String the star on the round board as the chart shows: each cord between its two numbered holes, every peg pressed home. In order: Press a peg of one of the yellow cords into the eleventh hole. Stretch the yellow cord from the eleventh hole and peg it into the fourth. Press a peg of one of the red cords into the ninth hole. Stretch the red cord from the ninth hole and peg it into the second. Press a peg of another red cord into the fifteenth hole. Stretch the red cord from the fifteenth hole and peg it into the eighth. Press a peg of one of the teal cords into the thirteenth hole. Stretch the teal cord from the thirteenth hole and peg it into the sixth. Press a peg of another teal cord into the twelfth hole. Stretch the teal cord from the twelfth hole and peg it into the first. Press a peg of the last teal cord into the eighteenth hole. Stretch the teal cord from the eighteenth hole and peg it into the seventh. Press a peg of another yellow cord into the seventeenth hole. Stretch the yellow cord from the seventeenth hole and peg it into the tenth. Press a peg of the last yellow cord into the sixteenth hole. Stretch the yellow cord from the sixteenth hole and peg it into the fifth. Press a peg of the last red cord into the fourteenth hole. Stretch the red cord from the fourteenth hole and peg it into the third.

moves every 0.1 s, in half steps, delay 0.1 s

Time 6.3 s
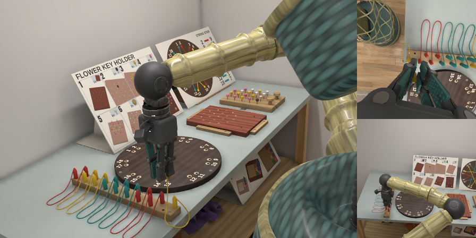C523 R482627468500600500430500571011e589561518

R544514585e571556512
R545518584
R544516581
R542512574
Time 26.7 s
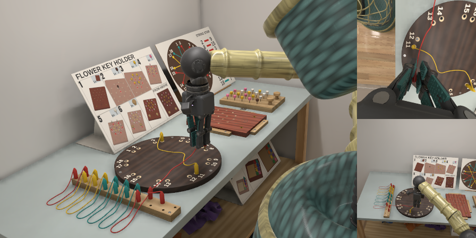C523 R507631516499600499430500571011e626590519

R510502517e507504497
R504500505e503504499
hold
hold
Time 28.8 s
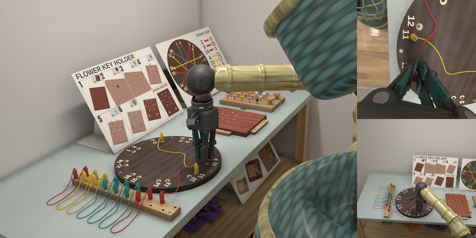C523 R509645519500600501430500571011e629596518

R500520500
hold
hold
R500506500
R500500500
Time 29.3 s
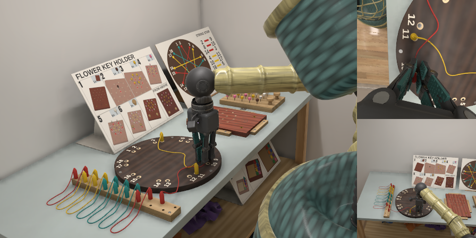C523 R509646519500600501429499571011e630596518

R500498500
hold
hold
R498498499500500500512
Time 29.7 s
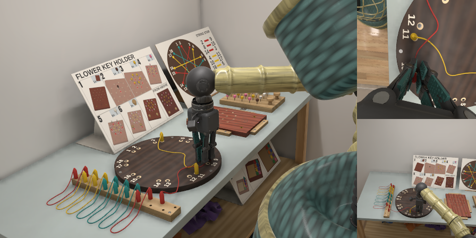C523 R509646519500600500429500571011e630596518

hold
hold
hold
R500486500
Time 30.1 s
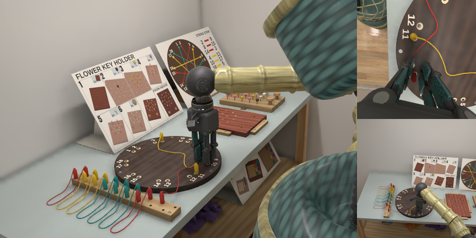C523 R509646519500600500429500571023e630596518

R500464500
R493444488
R481432470
R465444448
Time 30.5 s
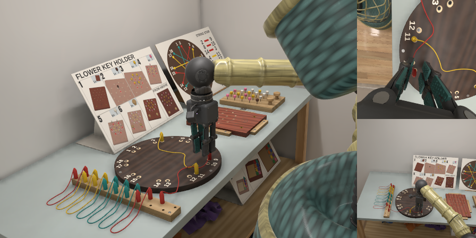C523 R508635517499600500429500571023e628592518

R451470426e450456510
R446494413e439462512
R445506410
R443508409
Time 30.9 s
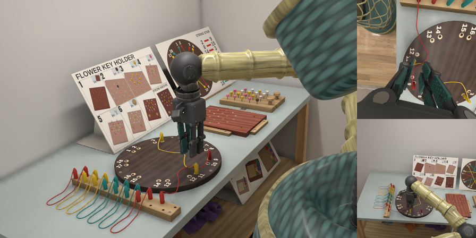C523 R498632501500600500429500571023e619584520

R443508409
R442508410e418456503
R442508410e415458501
R446510413e413460497
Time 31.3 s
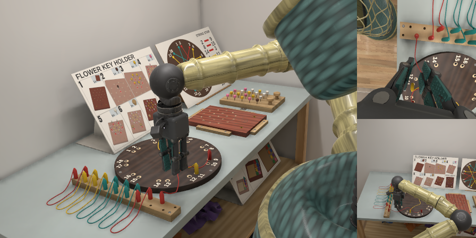C523 R485634479501600500429500571023e597571521

R448508419e420462494
R460506434e437470493
R474504456e456482494
R485502476e475492498
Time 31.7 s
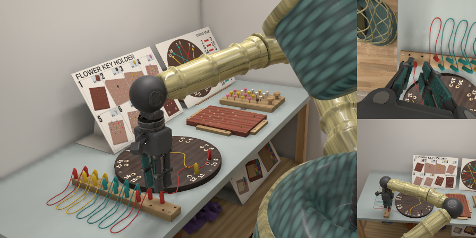C523 R476635465501600500429500571023e583564520

R493502488e487500498
R496500495
hold
hold
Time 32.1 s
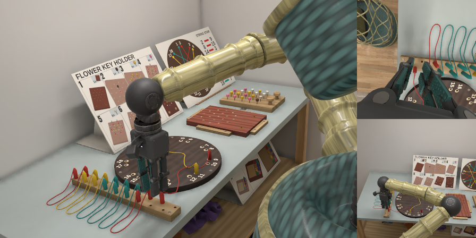C523 R475635464500600500429500571023e581564519

R500500500
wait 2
R500522500
R500542500
R499542502
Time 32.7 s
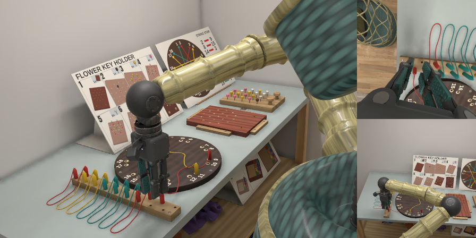C523 R475639464500600500429500571023e581564520

R499532502502502501500
R501520498
R501512498
hold
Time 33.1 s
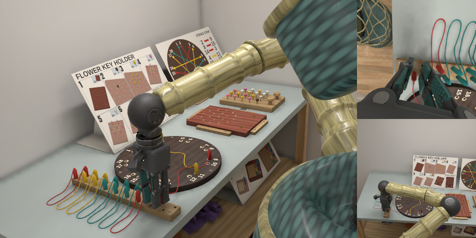C523 R475645464500600500430500571023e580566521

hold
R498500499501500498477
Re495508504
R500500500500500500500
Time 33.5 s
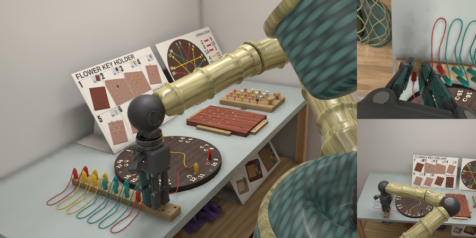C523 R475645464500600501430500571011e579567521

hold
hold
hold
R498482499
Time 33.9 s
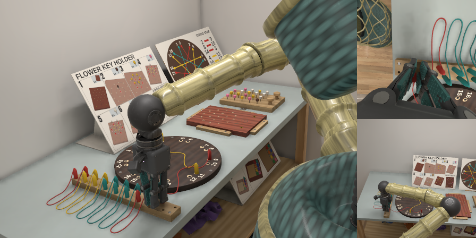C523 R475645464500600500430500571011e579568521

R500462500
R500436500
R502416501
R504404512e522474488
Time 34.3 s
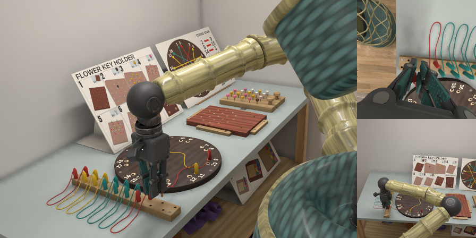C523 R476632465500600500430500571011e582562519

R508400524e528482490
R504404541e527484492
R496410555e520486492
R485422569
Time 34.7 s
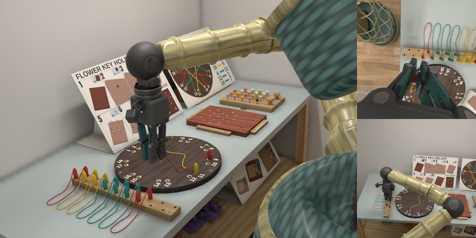C523 R476614471499600500430500571011e587560517

R475436580
R468450590
R465462595e482500502
R464476599e478506504
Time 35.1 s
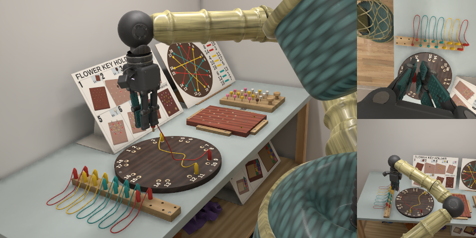C523 R470599492500600500430500571011e587558516

R465490602e475506505
R467500603e475508505
R468510604502500501500e474512506
R471522604e476516508
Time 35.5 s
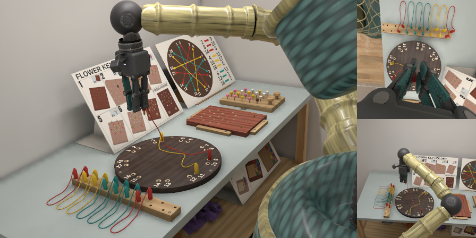C523 R463598514500600499430501571011e581560518

R473532600e473518508
R475546594e472522510
R472560587e471528511
R471576575
